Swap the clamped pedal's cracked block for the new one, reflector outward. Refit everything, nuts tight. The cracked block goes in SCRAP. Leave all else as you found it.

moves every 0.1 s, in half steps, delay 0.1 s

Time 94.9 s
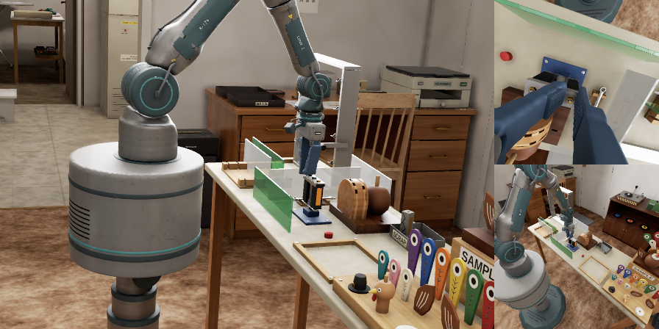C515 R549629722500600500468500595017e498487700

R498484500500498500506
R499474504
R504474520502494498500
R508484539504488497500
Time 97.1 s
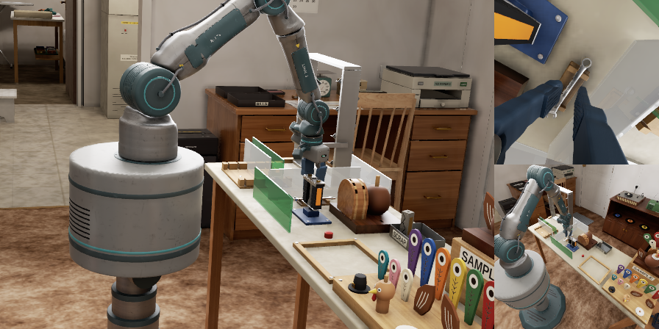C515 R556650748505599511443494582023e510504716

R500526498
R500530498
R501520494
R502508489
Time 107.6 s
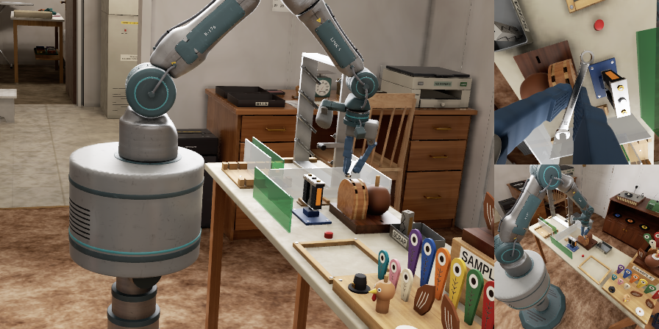C515 R576622709498600509403496522009e509493688

R412500569505442503500
R412500567505442505500
R412498567505442505500
R413498565505444505500
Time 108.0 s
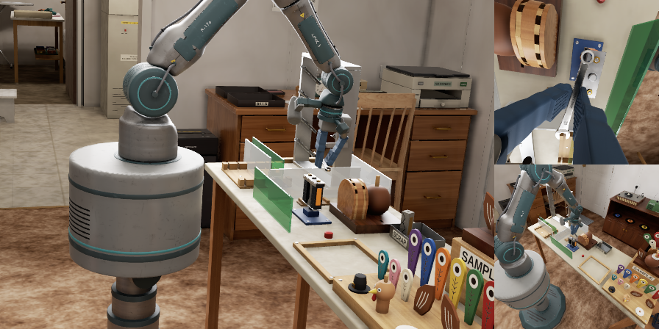C515 R559622722493599510401494484009e502488695

R420504559503450505500
R433510550503458505500
R457516531503472504500
R478520513502488502500
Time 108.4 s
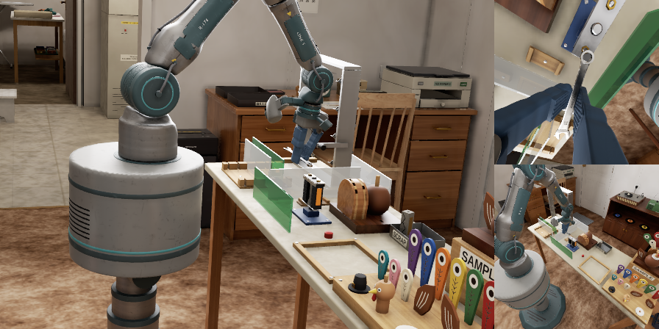C515 R543623735486599508415492448009e497487703

R493516504
R498508500500500500500
hold
R498498500500500500500
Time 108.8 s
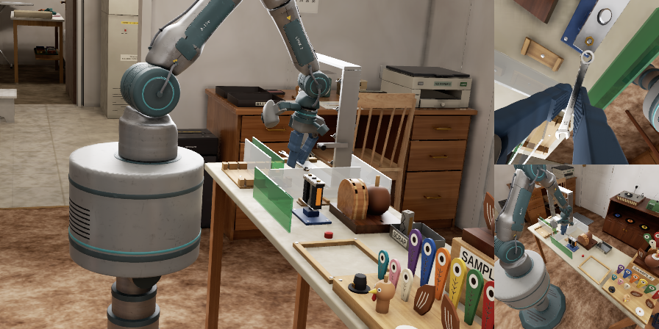C515 R540627737485599508418492443009e498488705

hold
hold
R504498491500498500500
R509498482500496500500
R510500480
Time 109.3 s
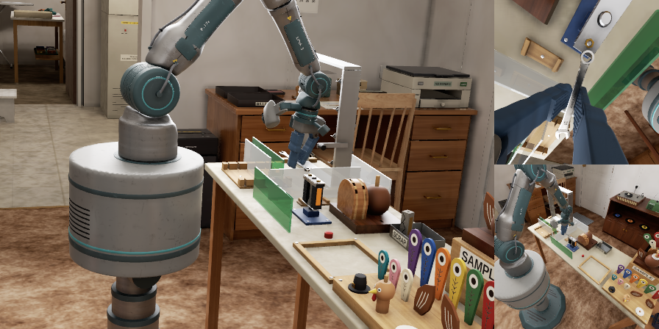C515 R541627736485599507419492442009e498489705

R509502484
R506504491
R501504496
R498502498
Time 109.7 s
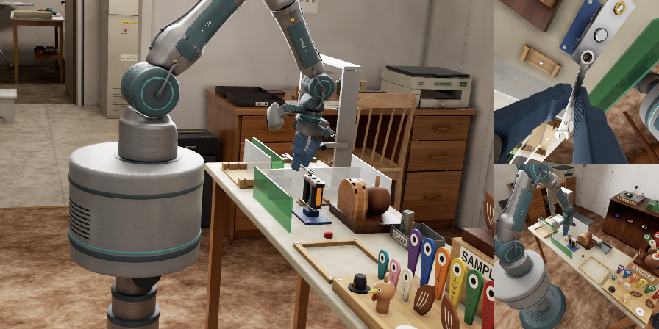C515 R543628733485599507419492442009e500489703

R496500501
R496500501
R496500501500498500500
R496500501500496498500
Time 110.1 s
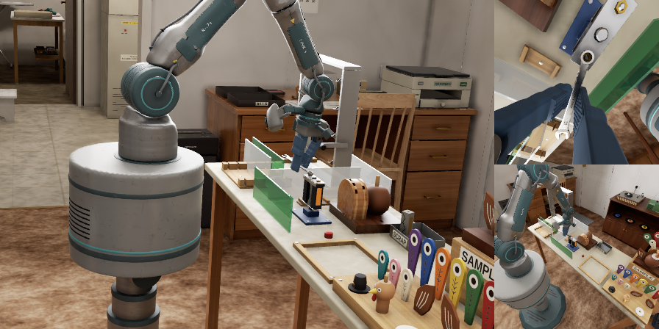C515 R543629733485599507419492442009e501490704

R494500501497496496500
R498504502493500493500
R500506502488506490500
R500508500486504491500
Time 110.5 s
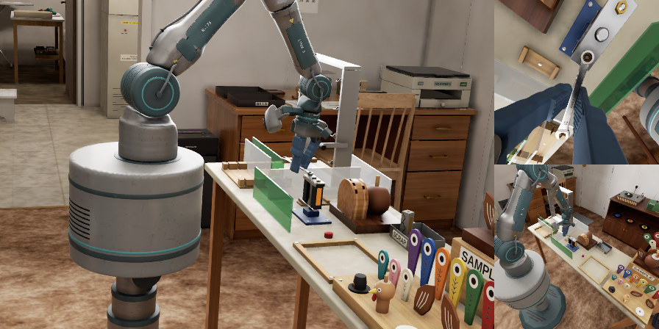C515 R543630733488599503419492442009e500490705

R498506498488496490500
R498502498493496493500
R498498498
hold
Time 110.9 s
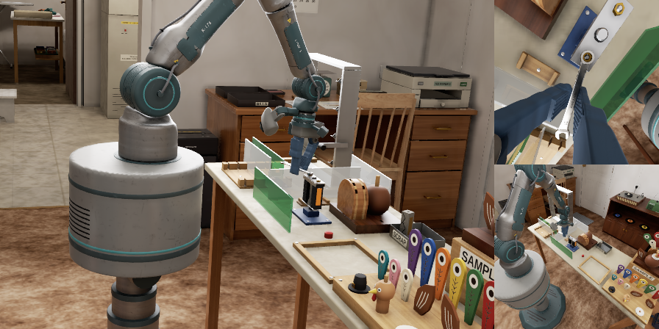C515 R543632733494600495419492442009e499490708

hold
R498498500
R498498500500502500500
R503498505500514500500
R510498510500530500500
R519498512500548500500
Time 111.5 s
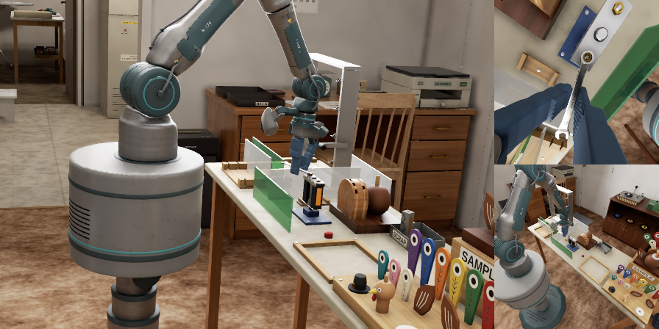C515 R543632733493600496417492445009e499490708

R528498515500564500500
R533498514502570498500
R535498509502570498500
R536498505502572498500
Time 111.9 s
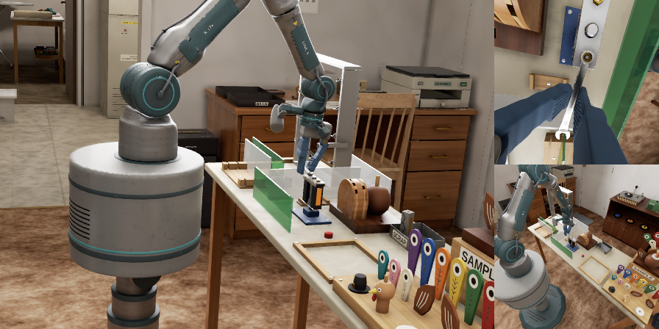C515 R549632736491600498401491486009e502493709

R537498501502572498500
R536498495500572498500
R535498491500572498500
R530498488500564498500
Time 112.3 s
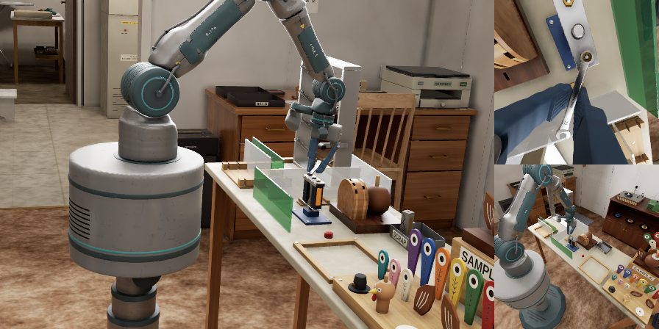C515 R556632736492600503408491537009e506496707

R524498487502556498500
R518498490502542498500
R513498491500530498500
R509498494500522498500
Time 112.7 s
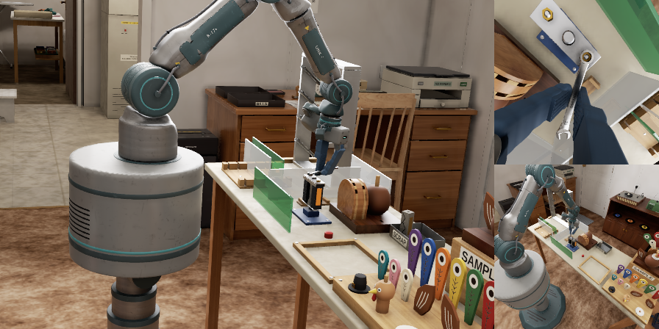C515 R562632733493600506428491569009e508496704

R507498496500518498500
hold
R502498500502506498500
hold
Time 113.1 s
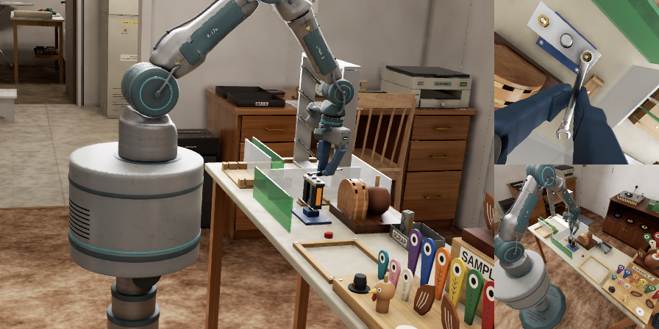C515 R563632732494600505436492576009e508497704

hold
hold
hold
hold
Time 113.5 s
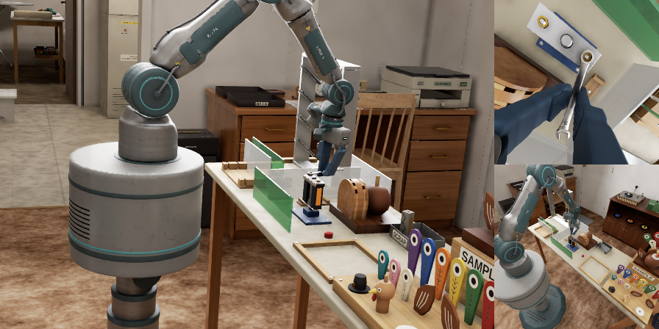C515 R563632732494600506438492578009e508497704

R500496500500504498500
R502496500500510498500
R502496500
hold
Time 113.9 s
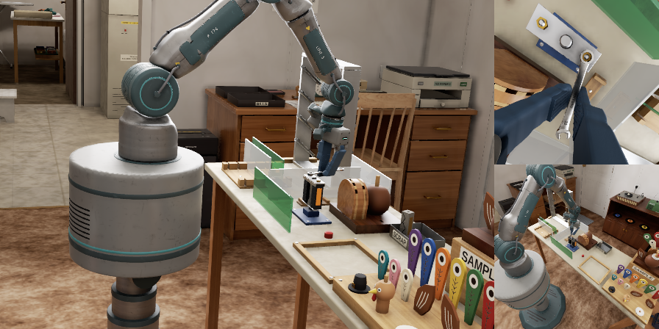C515 R563632732495600506440492579009e508496704

hold
R495496505502490500500
R492496510502478500500
R492496510500482500500
hold
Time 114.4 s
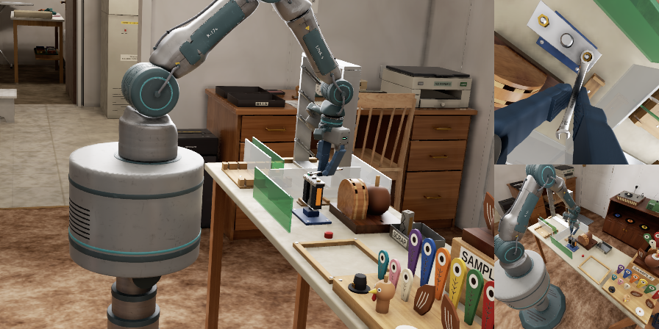C515 R563632733495600506434492575009e508496704

R498492502
R498490502
R498486502
R498486502
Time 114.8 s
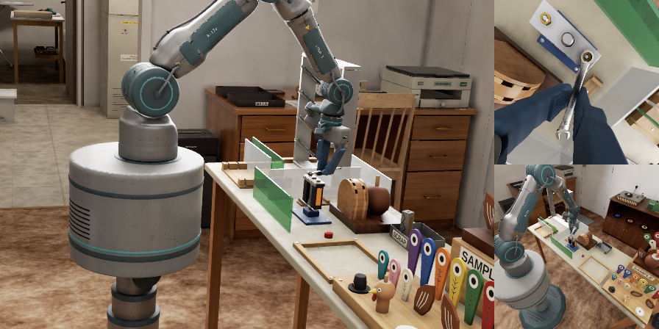C515 R562631733494600506432492573009e508496704

R498480498
R497472496502502500500
R500462488502514498500
R505460474502528498500
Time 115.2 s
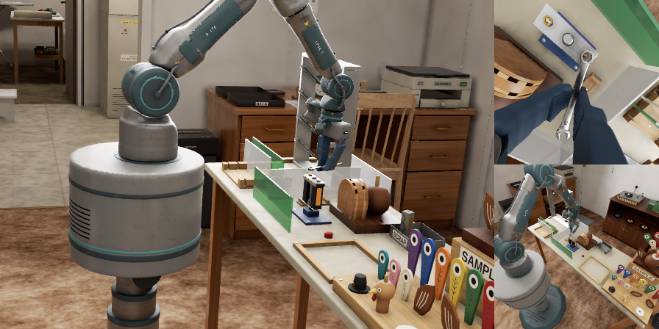C515 R563627733495600506433492573009e506494703

R510472459501546496500
R514490446503564493500
R516498438502574491500
R517498433502576491500
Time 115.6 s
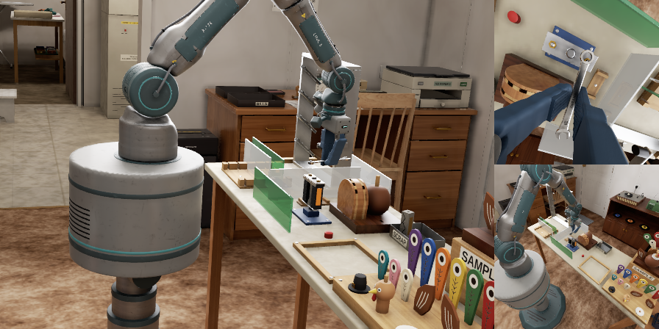C515 R565622725500600509460492591009e503489697

R517496433500576492500
R517496431498578492500
R515498432496578491500
R515498434494576491500
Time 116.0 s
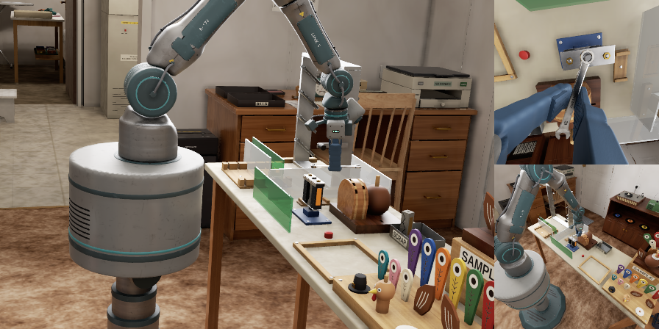C515 R568622712509599508510491599009e501487690

R513502442494566493500
R511508453495554495500
R504516471497534496500
R502518487498516498500
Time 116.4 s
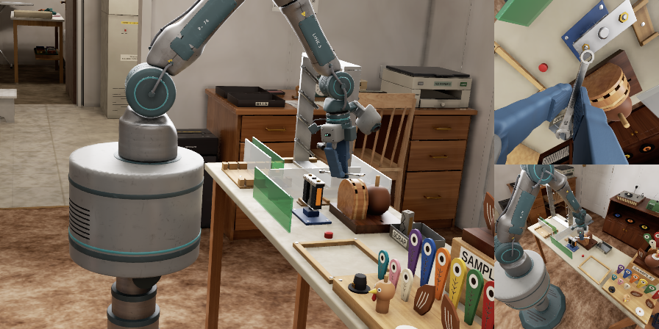C515 R572624697516599498562492578009e502487687

R499514496498506498500
R498508500
hold
hold
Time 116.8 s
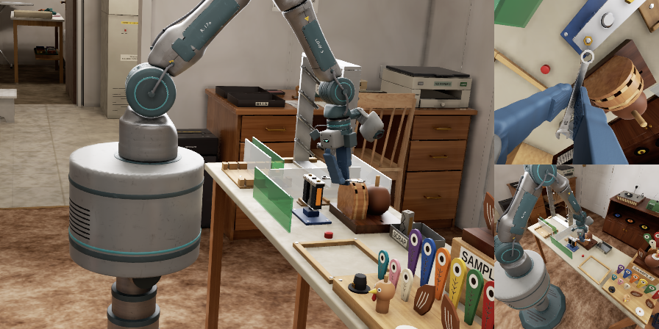C515 R573627696517598495568492573009e504488687

hold
R486498493500516500500
R475498487500532500500
R471496489500538500500
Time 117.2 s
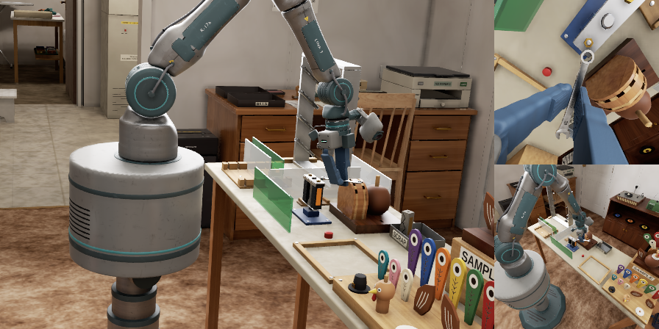C515 R571628695516598494573492568009e504488687

R473498495500534500500
R478500504498522500500
R484502511
R490502510
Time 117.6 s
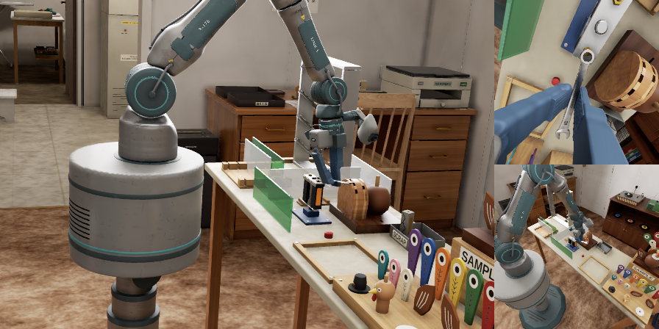C515 R567628694515598491585492552009e503487688

R495502503
R498502500
R498502500502500500500
R498500500
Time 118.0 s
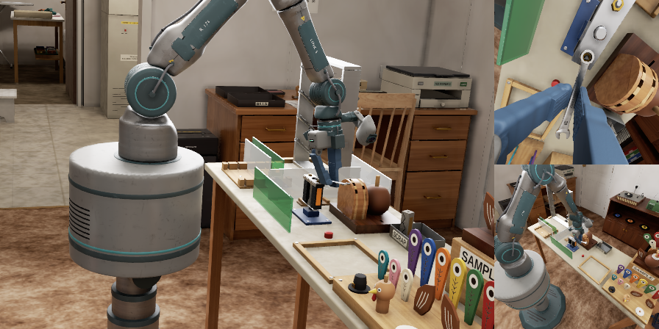C515 R566629695514598490585493551009e503488689

R498498498
R500500498500496500500
R502502498502496502500
R498504498509502504500
